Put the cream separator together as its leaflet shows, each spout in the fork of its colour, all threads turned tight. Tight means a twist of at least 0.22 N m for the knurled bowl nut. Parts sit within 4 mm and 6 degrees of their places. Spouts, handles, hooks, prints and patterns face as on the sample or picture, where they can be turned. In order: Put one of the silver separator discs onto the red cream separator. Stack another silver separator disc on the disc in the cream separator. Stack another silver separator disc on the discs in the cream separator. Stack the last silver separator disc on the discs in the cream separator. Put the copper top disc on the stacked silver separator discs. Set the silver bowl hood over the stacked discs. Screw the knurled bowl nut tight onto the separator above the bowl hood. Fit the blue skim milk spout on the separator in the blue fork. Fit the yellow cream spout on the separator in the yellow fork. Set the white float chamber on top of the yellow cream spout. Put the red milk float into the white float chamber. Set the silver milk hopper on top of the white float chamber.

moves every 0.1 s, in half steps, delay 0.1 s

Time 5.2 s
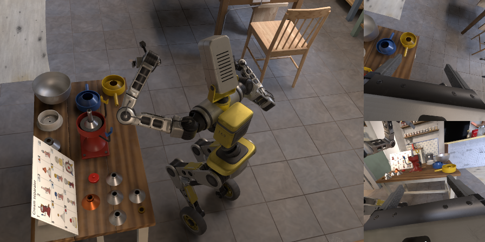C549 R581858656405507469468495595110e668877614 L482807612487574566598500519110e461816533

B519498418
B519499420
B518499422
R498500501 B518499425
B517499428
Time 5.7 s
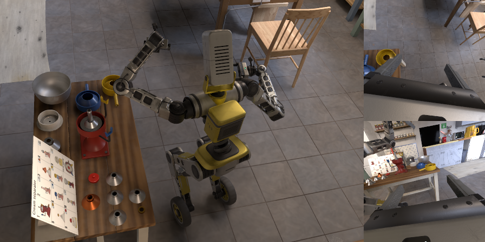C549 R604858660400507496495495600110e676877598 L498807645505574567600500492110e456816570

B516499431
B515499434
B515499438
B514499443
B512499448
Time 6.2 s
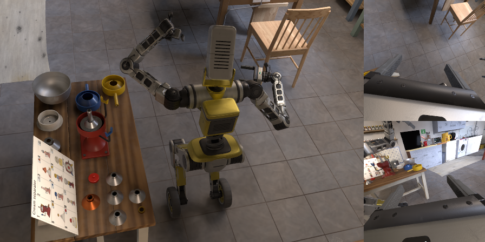C549 R628858658403507523522495597110e680877577 L521807673523574563594500465110e462816615

B511499452
B510500457
R498500501 B509500463
B507500469
L499500498 B506500474
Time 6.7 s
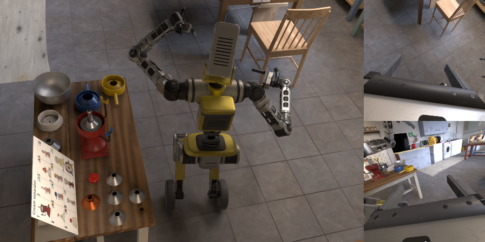C549 R640858654408507537537495593110e680877566 L538807685532574558587500451110e470816637

B505500479
B504500485
R498500501 L498500501 B502500492
hold
B500500503
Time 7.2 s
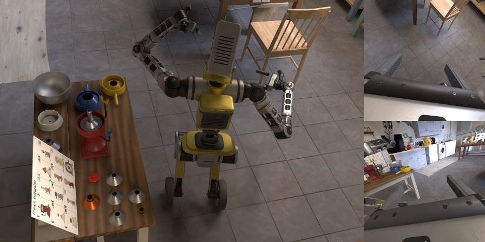C549 R644858653409507542541495591110e680877563 L543807688535574557585500447110e473817644

B502500509
B503500514
L500500500 B504500519
B505500525
L499500498 B507500530
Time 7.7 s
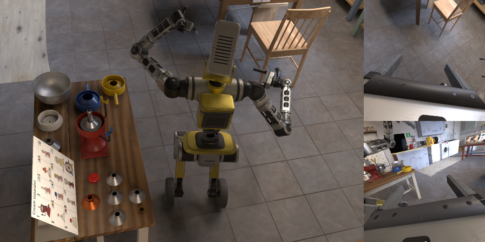C549 R639858658407507536536495593110e680877571 L536807687532574559588500452110e469817639

B508500535
B509500539
B509501544
R498500501 B510501549
B512501554
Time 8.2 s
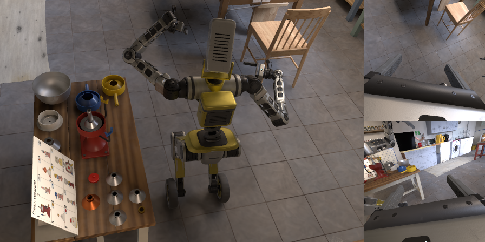C549 R624858672403507521521495598110e679877592 L518807685522574563594500466110e459817627

L498500501 B513500557
B513500561
B513501565
B515501568
B516501571
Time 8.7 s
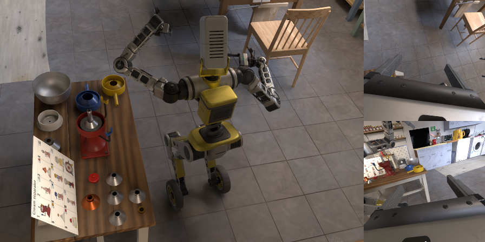C549 R599858689400507498497495600110e671877624 L492807675507574567599500490110e449817605

L500500500 B516501575
B516501577
B517501579
B517502581
B518502583
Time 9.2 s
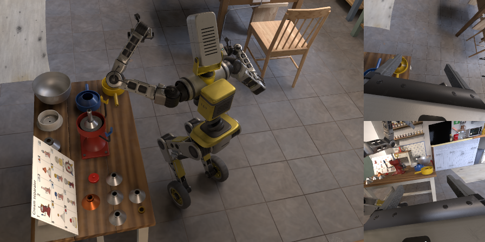C549 R563858700405507469468495595110e651877659 L465807656487574566598500519110e444817576

B518501584
R498500501 B518501585
B518502586
B519502586
B519501586
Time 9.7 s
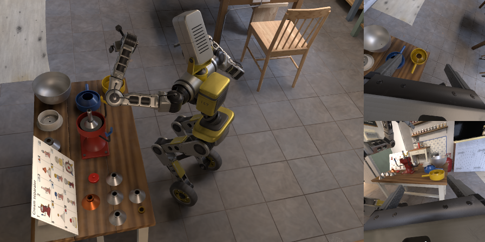C549 R521858699420507440440495580110e618877689 L442807626467574558587500550110e448817544

B518501586
B518501585
B518502583
B518502582
B517501581
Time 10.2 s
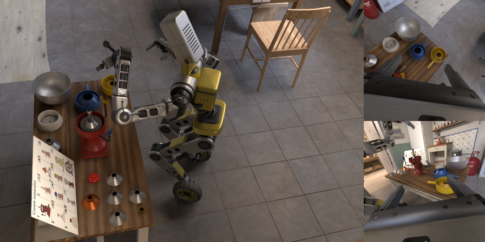C549 R483858686443507418418495556110e577877706 L431807592450574545567500574110e463817515

B516501579
B516501576
B516501574
R501500502 B516501571
B515501568
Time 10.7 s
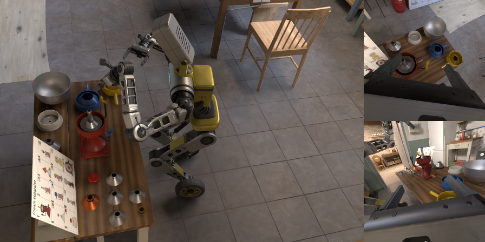C549 R453858664469507405405495530110e538877710 L431807559439574528543500590110e483817495

R500500500500500500500 B514501564
B512501560
B512501556
R501500502 B511500552
L498500501 B510500548
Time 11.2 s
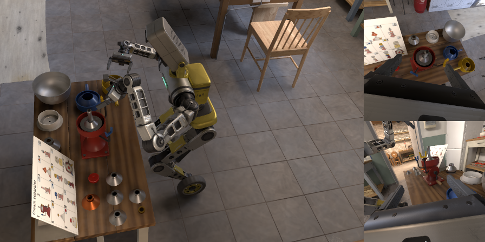C549 R436858641491507401400495508110e508877706 L437807534435574514522500598110e502817483

B509500544
B509500539
B508500533
B506501528
R501500502 B505501524
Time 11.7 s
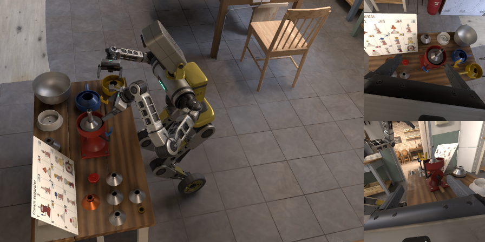C549 R428858627504507400400495495110e492877700 L443807520433574506509500600110e513817479

B504500519
L498500504 B503500513
L499500503 B501500507
L500500500
hold
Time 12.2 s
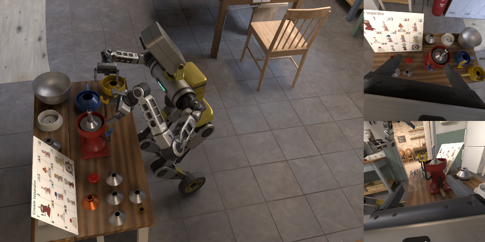C549 R425858620510507401401495490110e485877697 L446807515433574502503500600110e519817477

hold
hold
L501500487500500500460
L505504473500500500460
L508516450500502500460
L513528430
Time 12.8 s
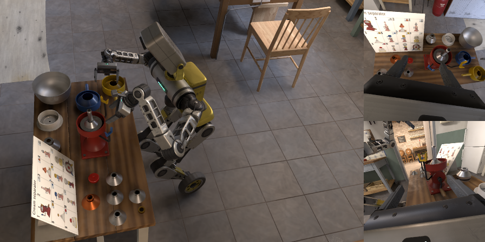C549 R425858621510507401401495490110e485877697 L446808513433574502503500600070e521817476

L514544418500502500500
L516558417500504500500
L514568418500504500500
L512570421500504500500
L512574426500504500500
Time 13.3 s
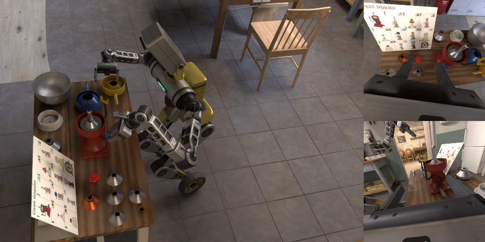C549 R425858621510507401401495490110e485877697 L450822489433574504507500600056e541830472

L513576428500506500500
L514578429499506498500
L513580430499506498500
L510582434500506500500
L510582434500504500500
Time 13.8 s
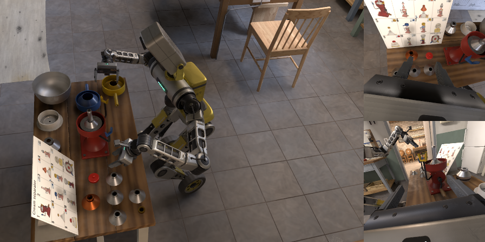C549 R425858621510507401401495490110e485877697 L453844470434575508513500599056e554837473

L512584436500504500500
L512586436500506500500
L511586439
L510586441499504498500
L510588441499504498500
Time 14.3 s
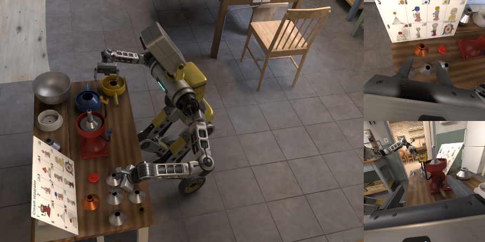C549 R425858621510507401401495490110e485877697 L456867453434575511517500599056e557842474

L508588445500504500500
L507580455
L507568467500502500500
L504550481
L501530490
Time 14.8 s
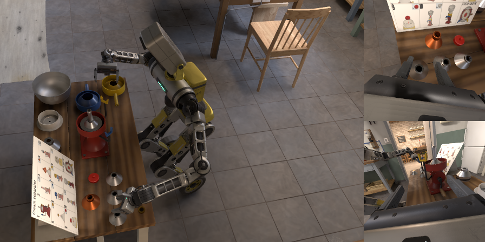C549 R425858621510507401401495490110e485877697 L458888441435575514520499598056e552849475

L501514497
hold
hold
hold
hold
L500508500
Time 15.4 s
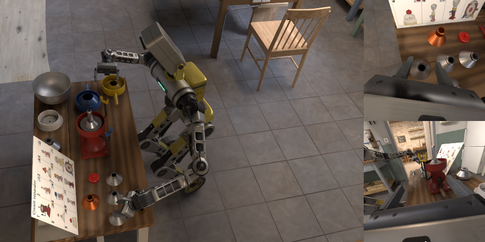C549 R425858621510507401401495490110e485877697 L458891440435575513520500598056e552849475

L500518500
L498532501499502498500
L498540501
L500540500
L500534500
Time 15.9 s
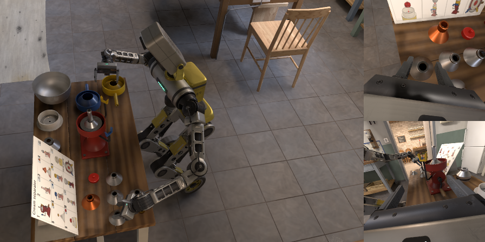C549 R425858621510507401401495490110e485877697 L458899440436575514521500598056e551852476

L500522500
L500514500
L500508500
hold
hold
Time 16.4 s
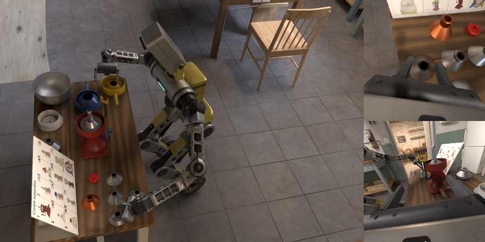C549 R425858621510507401401495490110e485877697 L458903440436575514521500598056e550854477

hold
hold
L500500500498500501471
hold
hold
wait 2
